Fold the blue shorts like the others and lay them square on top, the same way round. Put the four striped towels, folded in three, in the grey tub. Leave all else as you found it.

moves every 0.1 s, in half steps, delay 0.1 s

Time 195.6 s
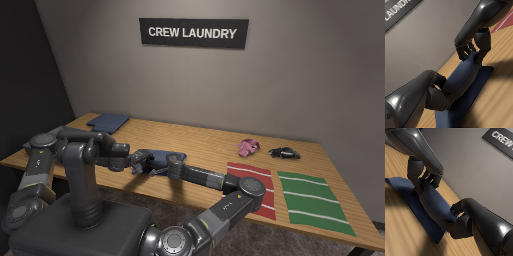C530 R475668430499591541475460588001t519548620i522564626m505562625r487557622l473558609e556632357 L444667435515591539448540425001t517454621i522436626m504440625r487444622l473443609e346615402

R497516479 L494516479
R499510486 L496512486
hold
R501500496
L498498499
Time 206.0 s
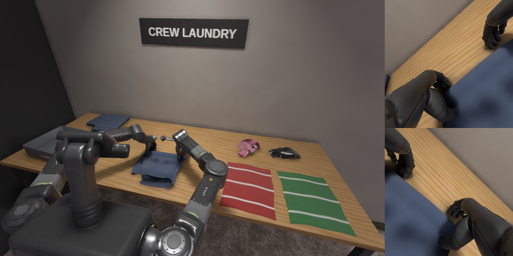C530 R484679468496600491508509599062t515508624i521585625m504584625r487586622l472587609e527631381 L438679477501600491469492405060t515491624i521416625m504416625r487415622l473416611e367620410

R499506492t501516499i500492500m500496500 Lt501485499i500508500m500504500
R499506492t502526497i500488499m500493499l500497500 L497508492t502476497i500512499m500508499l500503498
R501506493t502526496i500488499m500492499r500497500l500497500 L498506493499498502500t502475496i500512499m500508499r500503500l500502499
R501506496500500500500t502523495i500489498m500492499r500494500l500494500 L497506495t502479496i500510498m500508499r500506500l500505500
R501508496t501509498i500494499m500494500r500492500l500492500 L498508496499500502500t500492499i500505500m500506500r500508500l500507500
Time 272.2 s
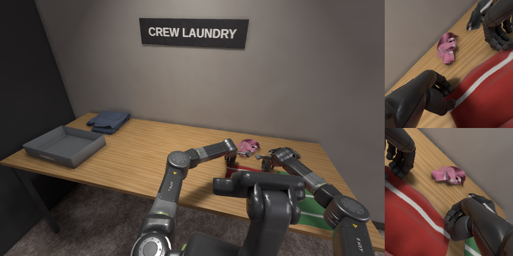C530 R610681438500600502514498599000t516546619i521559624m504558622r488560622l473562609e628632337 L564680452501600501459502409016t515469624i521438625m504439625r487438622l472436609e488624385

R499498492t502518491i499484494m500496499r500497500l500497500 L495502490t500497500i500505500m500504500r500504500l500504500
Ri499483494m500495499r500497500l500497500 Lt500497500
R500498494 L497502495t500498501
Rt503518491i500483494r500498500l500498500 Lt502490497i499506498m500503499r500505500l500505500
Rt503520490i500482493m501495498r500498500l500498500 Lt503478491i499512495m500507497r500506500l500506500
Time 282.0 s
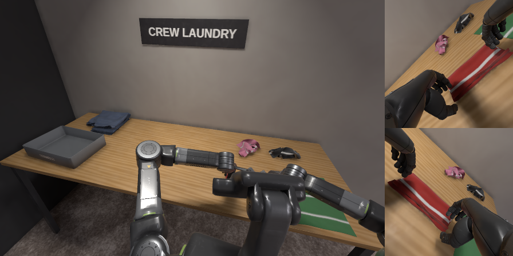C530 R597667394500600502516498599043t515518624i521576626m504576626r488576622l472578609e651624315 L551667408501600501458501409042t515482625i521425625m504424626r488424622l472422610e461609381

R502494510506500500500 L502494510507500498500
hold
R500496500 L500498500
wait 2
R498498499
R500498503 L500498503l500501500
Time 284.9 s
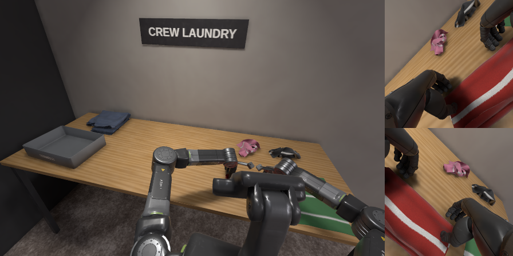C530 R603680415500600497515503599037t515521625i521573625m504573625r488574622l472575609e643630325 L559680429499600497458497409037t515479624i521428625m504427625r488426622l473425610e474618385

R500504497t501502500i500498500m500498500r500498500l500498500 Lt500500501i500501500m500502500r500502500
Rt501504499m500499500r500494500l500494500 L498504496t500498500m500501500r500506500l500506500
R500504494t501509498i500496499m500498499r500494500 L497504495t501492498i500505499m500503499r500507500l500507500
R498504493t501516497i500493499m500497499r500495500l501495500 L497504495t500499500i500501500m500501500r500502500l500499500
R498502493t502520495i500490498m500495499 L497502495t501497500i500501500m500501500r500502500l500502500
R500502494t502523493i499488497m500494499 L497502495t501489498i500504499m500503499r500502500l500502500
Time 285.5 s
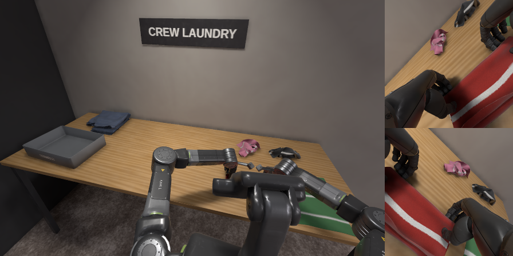C530 R603680414500600497515503599022t515531623i521567625m504570624r488567622l472569609e643631325 L559680428498600497458496409031t515476624i521430625m504430625r488432622l473428610e474618385

R501500493t502517494i499489497m500493499r500497500l500497500 L495502493t502481495i499510498m500506498l500505500e498494499
R499498492m500494499r500496500l500496500 L495502493t503475492i499513497m500507498r500502500
R498498493i500492498m500495499r500495500l500496500 L495500493t503474489i499514496m500508498r500503500l500503500
R498498493t501507498l500496500 Li500512496m500508498r500504500l500504500
R498498493t501509497i500491498m500496500r500497500 L495496493t501486494i500512496m500508498r500504500l500504500
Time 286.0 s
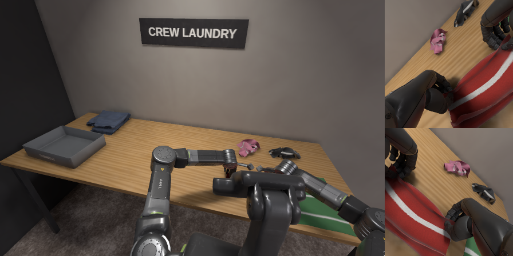C530 R603681413500600497515503599001t517546619i521561624m504562623r488562622l473564609e644630324 L559681427498600497458497409002t517455618i520439623m504437623r488436622l473433610e473617384

R498498493t501511496i500489497m500496499r500498500l500498500 Lt501485493i500513496r500503500l500504500
R498498493t501513494i500487496m500495499r500497500l500498500 L497498495t501484493i499514495m501507498r500503500l500503500
R498498493t502515493i499486495m500494498r500497500l500497500 L497498495t501484492i499516495m501507498r500503500l500503500
R498498493t502517492i499485495m500493498 L495498493t501483492m501508498
R498498493t502519491i499483494 L495498493i500517494r500502500l500502500
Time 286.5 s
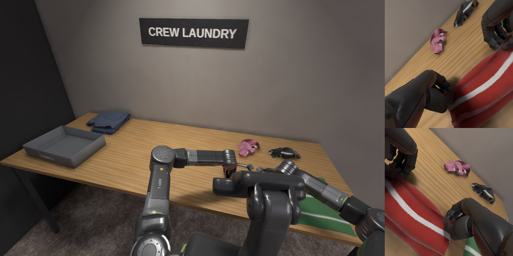C530 R603680412500600497515503599000t517546620i521561625m504560624r488558622l472560609e644630323 L558680426498600497458497409000t518454619i520438624m504440624r488441622l472439610e472617384

R501498493t502519490m501493498r500499500l500499500 L498498493t501482491i500518494m500508497r500502500l500502500
R500498494r500498500l500498500 Lt501481491m500508497r500502500
Rt502517491 L500498497m500509497l500502500
Rt501516492i499484494 Li498518493r500502500
Rt501517491i499483494m500493497r500499500l500499500 Lt501480490i498519493m501509496l500502500
Rt502521489i499481493m500492497 Li498520493m501510496r500502500
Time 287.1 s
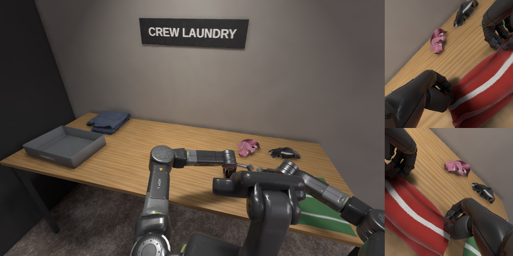C530 R603680411500600497515503599000t517546620i521561625m504559625r488556622l472558609e645630323 L558680425498600497458497409000t518454620i522438625m504441625r488444622l472442610e472617384

L497498497t501479489
Ri498480492r500499500l500499500 Li499521492l500501499
Rt502522488m500491496 Lt501478489m500509496r500501500l500501500
Rr500499500 Ll500501500
R500498497 Lm500510496r500501500l500501500
Lt501477488i500522491
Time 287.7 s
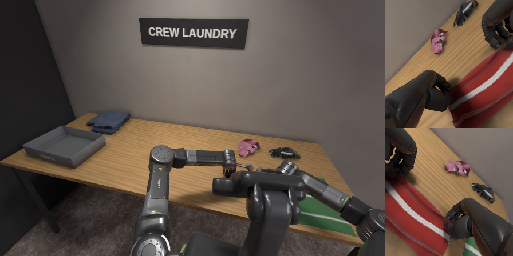C530 R603680411500600497515503599000t516546620i519561625m503558625r488554622l472556609e645630323 L557680425499600497458497409000t518454621i520438626m504442625r488446622l472444609e472617384

Ri501479492 Lr500501499l500501500
hold
Rt503523488r500499500l500499500 Lt501477488r500501500l500501500
hold
Lm502511495
Rm501491496 Lr500501500
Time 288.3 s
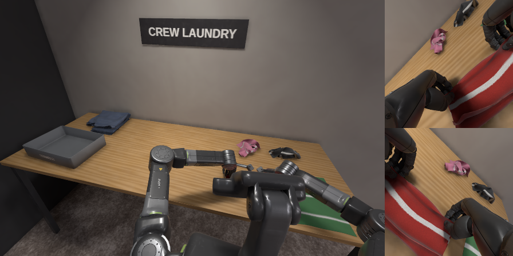C530 R603680411500600497515503599000t518546621i522560626m503558625r488553622l472555609e645630323 L557680425498600497458497409000t519454621i523438626m503442626r488448622l472446609e471617384

Li497523491
hold
R498500499
hold
Lt500476487
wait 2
R497496495 L498496496l500501500
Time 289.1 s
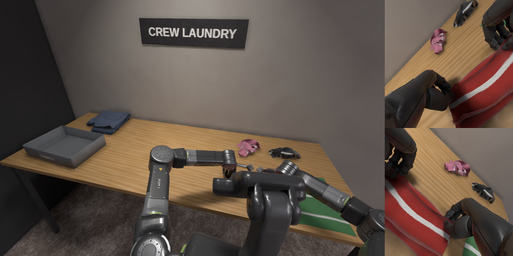C530 R603680411500600497515503599000t518546621i522560626m503558625r488553622l472555609e645630323 L557680425498600497458497409000t519454621i519438626m505444625r488448622l472446609e472617384

R495490490 L497490492
R496480486503500500500 L495482485501500498500
R495472482 L493474481504500498500
R493466478503500500500 L493466478
R493462475503500500500 L493462478504500498500
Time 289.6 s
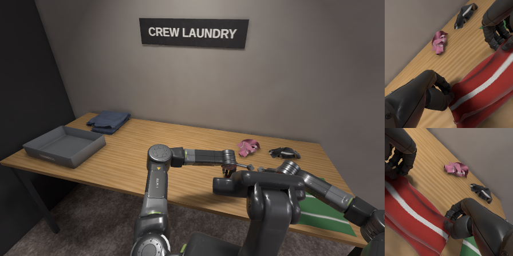C530 R602676408500600498515502599000t518546621i522561626m503558625r488553622l472555609e646629321 L557676422499600499458498409000t519454621i519438626m505444625r488448622l472447609e470615384

R494460476504500498500 L494458476
R493458478504500498500 L493458478504500498500
R493458478506500500500 L493456478504500498500e492474493
R493456478506500500500 L491458479504500498500
R495456482 L493458481504500498500
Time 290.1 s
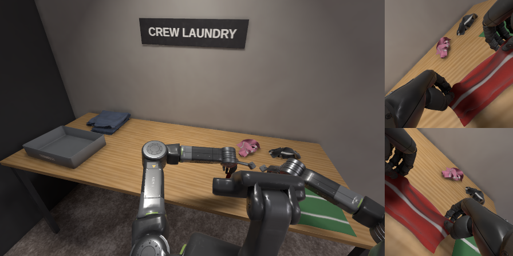C530 R600666403500600503515497599000t518546621i522561626m503558625r488553622l472555609e649625318 L555666417501600502458502409000t519453621i519438626m505444625r488448622l472447609e466610382

R495456485503500500500 L496456483504500498500
R496454489506500500500 L495454488504500498500
R498454490 L498454490
R497454492503500500500 L498454493503500500500
R497454495 L498454493503500500500e498478493
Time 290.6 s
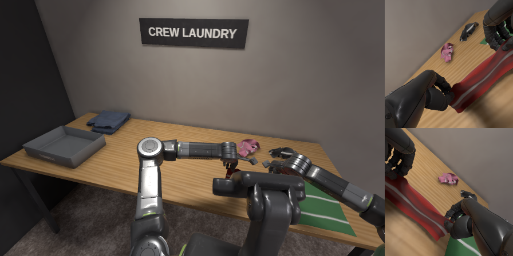C530 R600655400501600506515494599000t518546621i522561626m503558625r488553622l472555609e650620315 L554655414502600505458506409000t519453621i519438626m505444625r488448622l472447609e463605380

R497454495503500500500 L497454495503500497500e495478493
R497454495 L498454496e499480492
R498460496501500498500 L498460496501500498500e502484494
R498466499501500498500 L500466497
R498474499 L498472499
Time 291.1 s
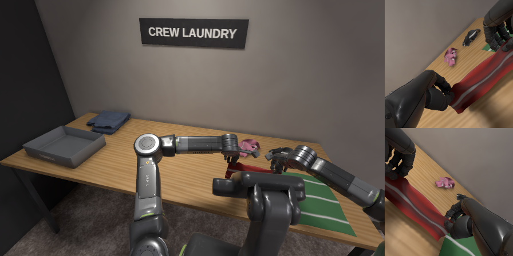C530 R599644399501600508515492599000t518546621i522561626m503558625r488553622l472555609e650615315 L554644413504600507458508409000t519453621i519438626m505444625r488448622l472447609e462599378

R500478497 L498478499
R500488497 L498488496
hold
R498498499
hold
hold
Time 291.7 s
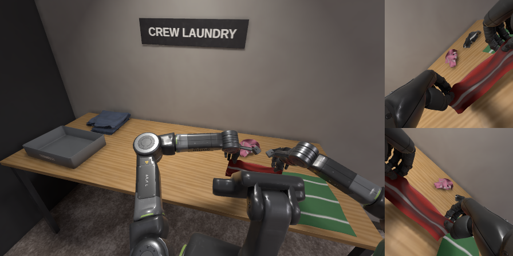C530 R599641399501600508515492599000t518546621i522561626m503558625r488553622l472555609e649614316 L554641413504600507458508410000t519453621i519438626m505444625r488448622l472447609e462598378

L498498499
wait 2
R500492500503500500500 L499492502503500500500
R502484504 L500484506
R502474510 L503474508
R502468513e492480503 L504468511
R502464513e489478506 L502466513501500498500
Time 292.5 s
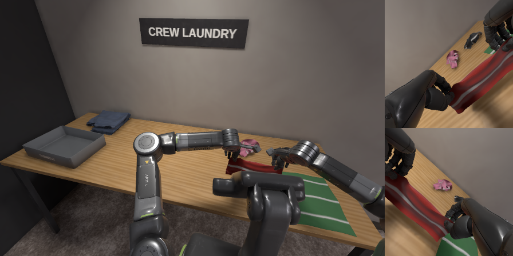C530 R600639400501600509515491598000t518546621i522561626m503558625r488553622l472555609e649613316 L554638414504600508458509410000t519453621i519438626m505444625r488448622l472447609e463597378

R502466513503500500500 L502466513
R502476510 L502476510
R503478508 L502478507503500500500
R500486503 L500488503
hold
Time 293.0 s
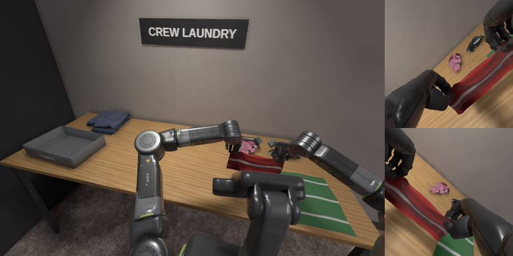C530 R601632404501599510515490598000t518546621i522561626m503558625r488553622l472555609e647609317 L555631417504599509458510410000t519453621i519438626m505444625r488448622l472447609e465595377

hold
hold
hold
R500498497 B500503500
B500508500
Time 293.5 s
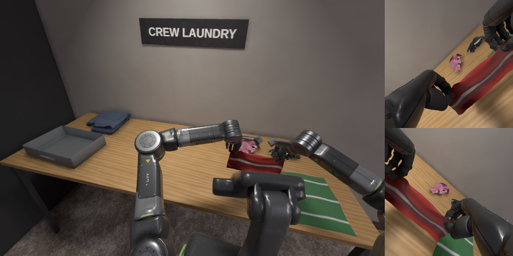C530 R601631404501599510515490598000t518546621i522561626m503558625r488553622l472555609e646609317 L555631418504599510458511410000t519453621i519438626m505444625r488448622l472447609e465595377

B500513500
B499517500
B499521501
B499526501
L498496499 B499530500
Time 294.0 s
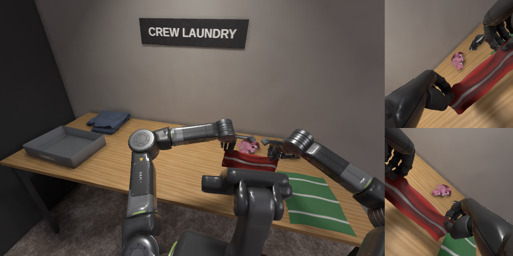C530 R595631405501599510515490598000t518546621i522561626m503558625r488553622l472555609e639609320 L549631419504599510458511410000t519453621i519438626m505444625r488448622l472447609e457595379

B499534500
B499538501
B499541501
B499545501
B499549501
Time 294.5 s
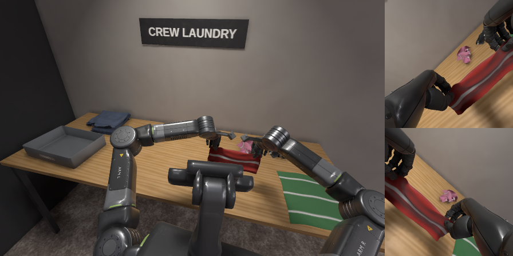C530 R575631411501599510515490598000t518546621i522561626m503558625r488553622l472555609e620609325 L529631425504599510459511410000t519453621i519438626m505444625r488448622l472447609e439595384

B499553501
B499555501
B499557501
B498561501
B498563501
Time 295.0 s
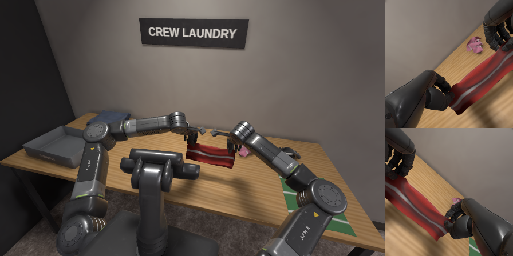C530 R546631420501599510514490598000t518546621i522561626m503558625r488553622l472555609e592609334 L501631434504599510459511409000t519453621i519438626m505444625r488448622l472447609e410595393

B498565501
B498567501
B498570501
B499572501
B499572501
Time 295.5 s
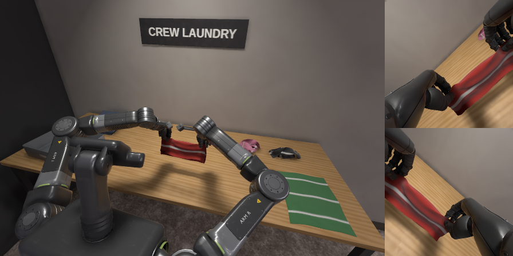C530 R511631430501599510514490598000t518546621i522561626m503558625r488553622l472555609e557609345 L465631444504599510459511409000t519453621i519438626m505444625r488448622l472447609e375595402

B498572501
B498573502
B498574502
B498573501
B498574501
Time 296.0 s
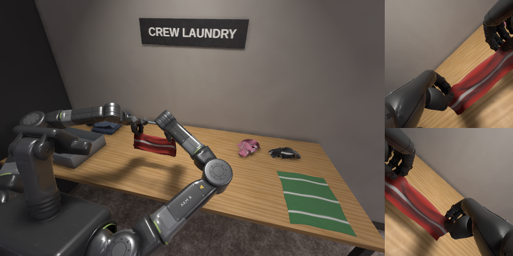C530 R471631442501599510513490599000t518546621i522561626m503558625r488553622l472555609e518609357 L426631455504599510460511409000t519453621i519438626m505444625r488448622l472447609e336595413

B498574501
L496498499 B498572501
B498571501
B498570501
B498568501
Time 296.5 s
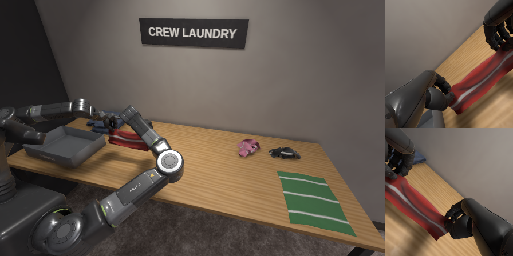C530 R432631453501599510513490599000t518546621i522561626m503558625r488553622l472555609e479609368 L386631466504599510460511409000t519453621i519438626m505444625r488448622l472447609e296595424

B499568501
B499565501
B498563501
B498559501
B499556501
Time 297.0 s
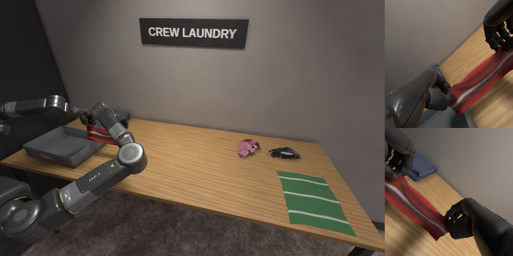C530 R396631464501599510513490599000t518546621i522561626m503558625r488553622l472555609e444609378 L350631477504599510460511409000t519453621i519438626m505444625r488448622l472447609e261595434

B499554501
B498551501
B498547501
B499544501
B499541501
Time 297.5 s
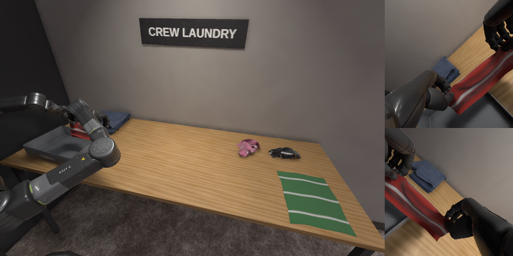C530 R367631471501599510512490599000t518546621i522561626m503558625r488553622l472555609e416609386 L321631484504599510461511409000t519453621i519438626m505444625r488448622l472447609e232595441

B499536501
B499533500
B500528500
B500524500
B500520501
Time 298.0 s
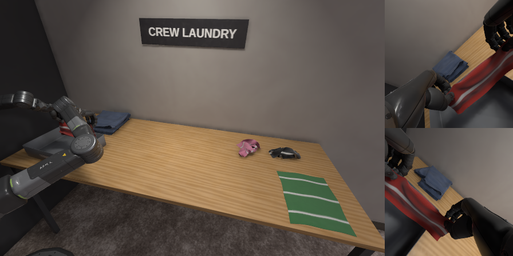C530 R349631476501599510512490599000t518546621i522561626m503558625r488553622l472555609e397609392 L304631489504599510461511409000t519453621i519438626m505444625r488448622l472447609e213595446

B499515500
B499511500
B500506500
hold
hold
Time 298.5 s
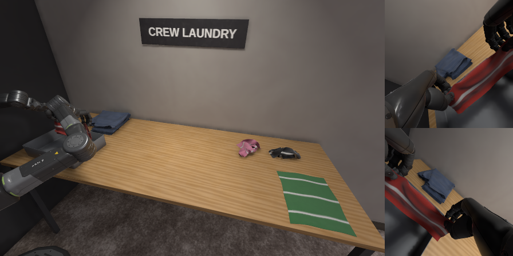C530 R340631479501599510512490599000t518546621i522561626m503558625r488553622l472555609e389609394 L295631491504599510461511409000t519453621i519438626m505444625r488448622l472447609e206595448

hold
hold
hold
hold
hold
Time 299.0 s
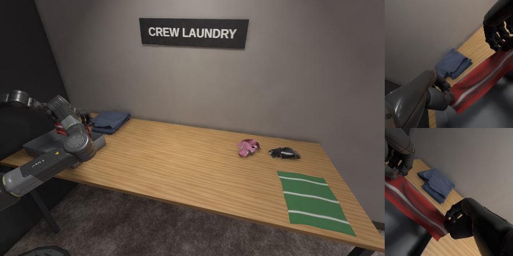C530 R341631479501599510512490599000t518546621i522561626m503558625r488553622l472555609e389609394 L295631491504599510461511409000t519453621i519438626m505444625r488448622l472447609e206595448

hold
R490498496 L491500498
R481500494500502500500 L480500496500502500500
R470504492 L470504495
R461506490500502500500 L461506496500502500500
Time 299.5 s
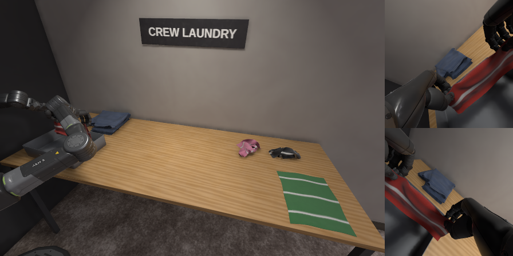C530 R339631478501599510512490599000t518546621i522561626m503558625r488553622l472555609e389608394 L294631491504599510461511409000t519453621i519438626m505444625r488448622l472447609e204595448

R453512490500504500500 L454512495500504500500
R448516489500504500500 L450516493497504500500
R451520489498504499500 L451522495
R457522489 L457524494497502500500
R467526490499502502500 L467524492
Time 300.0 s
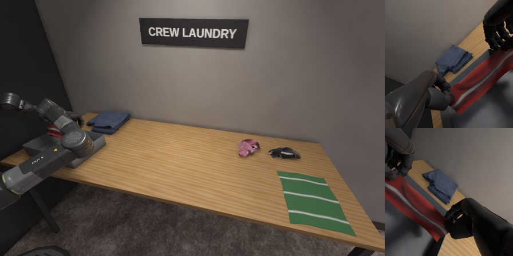C530 R328635476502599510515490598000t518546621i523561626m503558625r488553622l472555609e384608399 L282635490504600509458510410000t519453621i519438626m505444625r488448622l472447609e193599446

R474528490499502502500 L475526492499502502500e474512493
R485528492 L484530494499502502500e484512497
R492530493 L491532495e490512499
R497540495497500500500 L497538495
R500542494 L501540496499500502500
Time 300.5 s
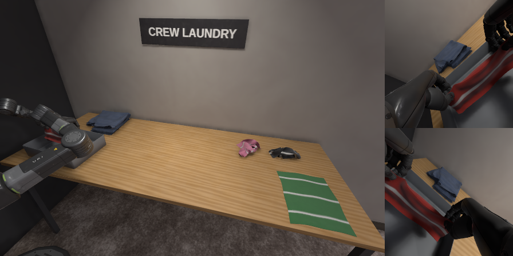C530 R322643474501600509517491598000t518546621i523561626m503558625r488553622l472555609e382611402 L276643489504600508457508410000t519453621i519438626m505444625r488448622l472447609e186603445

R500546494 L500546494
R501546496499500502500 L501546496
R502544501497500500500 L502544501497500500500
R505540510 L502540510
R507536522497500500500 L507536522499500502500
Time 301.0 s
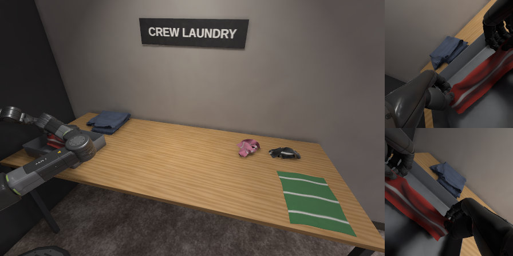C530 R322655474501600507517493598000t518546621i523561626m503558625r488553622l472555609e383617403 L276655489503600506457507410000t519453621i519438626m505444625r488448622l472447609e186608446

R511532530 L511532530499500502500e519510511
R511528533497500500500 L512528532499500502500
R512526532 L512526532497500500500
R511526533497500500500 L511526533496500502500
R512524535497500500500 L512524537
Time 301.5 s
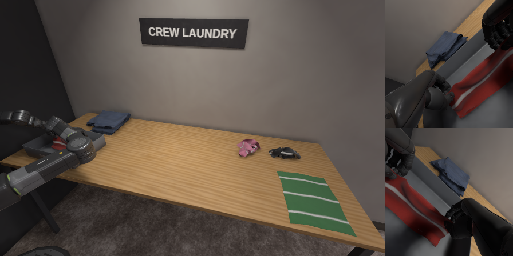C530 R324664482501600504517496599000t518546621i523561626m503558625r488553622l472555609e381621405 L279664496502600504456504410000t519453621i519438626m505444625r488448622l472447609e191612449

R512524535496500502500 L512524535499500502500
R512526532 L512526532499500502500
R512528532 L511526530499500502500
R509528529500500500500 L509528529
R507526525 L509524526500498500500e525510508
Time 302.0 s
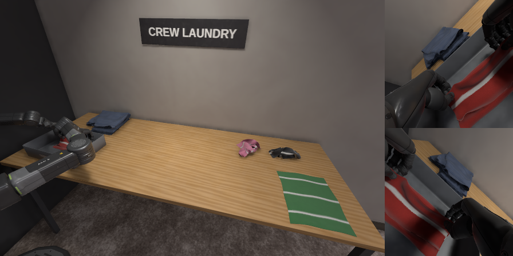C530 R327672491500600501517499599000t518546621i523561626m503558625r488553622l472555609e378625408 L282672506500600501456501410000t519453621i519438626m505444625r488448622l472447609e197616452

R507520519 L507522519
R507516514500500500500 L507514514500500500500
R503512508 L503512508
R502504504
L500500500
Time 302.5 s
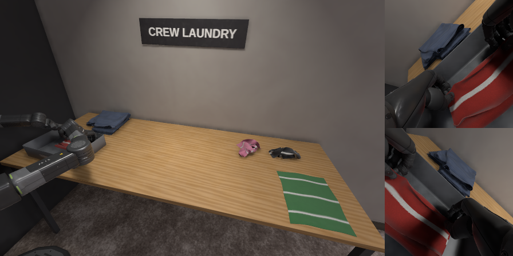C530 R329677496500600500517500599000t518546621i523561626m503558625r488553622l472555609e375628410 L283677511500600500456500410000t519453621i519438626m505444625r488448622l472447609e202619454

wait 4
R501498498
hold
R503496497
hold
hold
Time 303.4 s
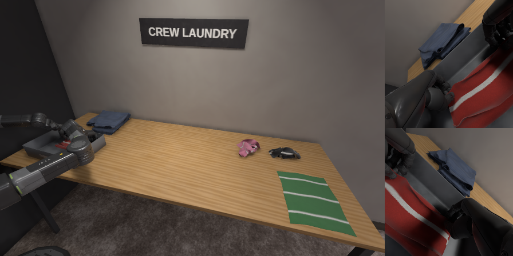C530 R329677497500600500517500599000t518546621i523561626m503558625r488553622l472555609e375628410 L283678511500600500456500410000t519453621i519438626m505444625r488448622l472447609e202619454

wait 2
R500500500 L500498500501500498500t500477488
R500500500503500500500t500516493i498483494m501493497r500501500l500501500 L500500500t499484492i501520493m500507496r500499500l500498500
R500500500504500498500t498500500i498492497m501498499r500505500l500505500 L500500500504500498500t497500500i502510497m499500499r500494500l500494500
R503498500506500500500t497489503i498498499m501501500r500507500l500506500 L500500500504500498500t496511503i502503499m499496500r500492500l501494500
R502498501506500500500t497487503i499499499m500502500l500506500 L500498500505500497500t495512503l500494500
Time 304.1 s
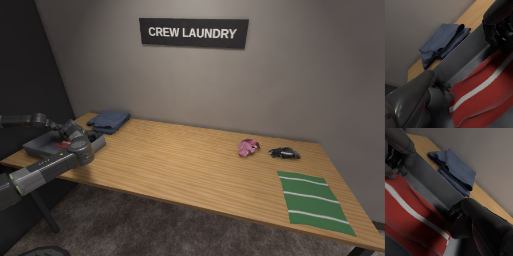C530 R329678497501600502517498599000t518546621i522561626m504558625r488555622l472556609e375628410 L284678512501600502456502410000t520454621i520438626m505444625r488447622l472445609e201619454

R502500501507500498500t498485503i500503500m500505501r500506500l500506500 L502498501507500498500t495515502i500498499m500495500r500494500l500493500
R500500500508500499500t499492501i500503500m500503500r500503500l500503500 L502498501508500497500t498508501i500498500m500498500r500497500l500496500
R502498501508500499500t500495500i500505500m500505500r500505500l500505500 L502498501508500497500t500506500i500494500m500495500r500494500l500494500
R502496501508500499500t501500500i500502500m500502500r500502500l500502500 L502496501508500497500t501501500i500497500m500498500r500497500l500497500
R502496501510500498500t500496500i500506500m500505500r500505500l500506500 L502496501508500497500t501505500i500494500m500494500r500494500l500494500
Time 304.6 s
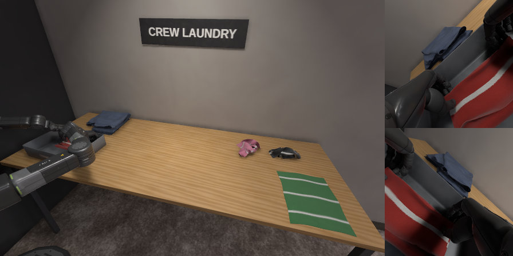C530 R330678498501600508517492598018t515530625i521562625m504562625r488563622l472565609e377629409 L284678513504600508457508410017t514470624i521438625m504438625r488438622l472436609e200620453

R502496501510500498500t500498500i500503500r500502500l500503500 L502496501507500495500t500502500i500498500m500497500r500498500l500497500
R502494501507500498500t500495500i500506500m500508500r500506500l500506500 L502494501507500495500t500506500i500495500m500493500r500495500l500494500
R500490500506500500500t500498500i500502500m500503500r500502500l500502500 L500490500505500497500t500503500i500498500m500496500r500498500l500498500
R501474498506500500500t500496500i500504500m500505500r500504500l500504500 L500474497504500498500t500504500i500496500m500493500r500496500l500496500
R500456497i500502500l500502500 L500456497504500498500
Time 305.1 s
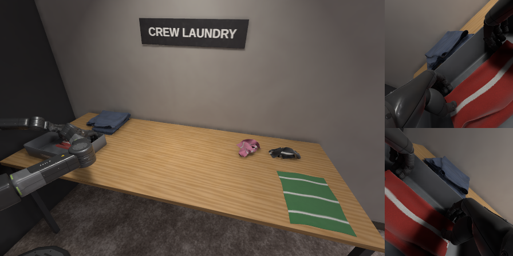C530 R330677499503599515517485597029t515525625i521569625m504570625r488569622l472572609e378630408 L284677514507599514457515411029t515475624i521432625m504431625r488431622l472429609e198621453

R500448494503500500500t500497500i500502500r500503500l501502500 L500448497t500502500i500497500m500495500r500497500e500474497
R498448493t500498500i500502500l501502500 L500448494t500502500m500496500l500498500e498472496
R499452492 L498450490m501500500e498474496
R498450487t500498500r500501500 L496452486i500499500m500502500r500499500
R496450483497500500500 L496450483499500502500
